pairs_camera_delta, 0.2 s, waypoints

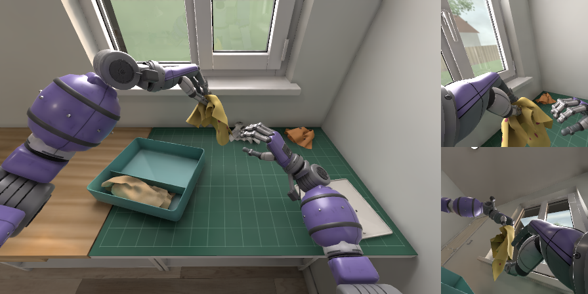R 78 -14 521, -85 -17 50, -18 -80 -58, 41, tips 15 19 124, 21 75 125, 4 74 125, -13 75 122. L -39 -137 476, 55 52 65, -44 85 -31, 0, tips 15 -38 126, 22 -52 126, 4 -52 126, -13 -48 122. Base. Head 4 42. Camera 519, 0 -74 -67

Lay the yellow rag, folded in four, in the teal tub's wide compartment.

R: position x=-14 y=-10 z=+3 rotation rx=+0.0 ry=+0.5 rz=+0.5 thumb thumb_x=+0 thumb_y=+0 thumb_z=+0 index index_x=+0 index_y=+0 index_z=-1 middle middle_x=+0 middle_y=+0 middle_z=+0 ring ring_x=+0 ring_y=+0 ring_z=+0 | L: position x=+0 y=+0 z=+0 grip=+1 thumb thumb_x=+5 thumb_y=-39 thumb_z=-20 index index_x=-3 index_y=+24 index_z=-11 middle middle_x=+0 middle_y=+11 middle_z=-6 ring ring_x=+0 ring_y=+0 ring_z=+0 | base forward=+0 left=+0 turn_left=+0.0
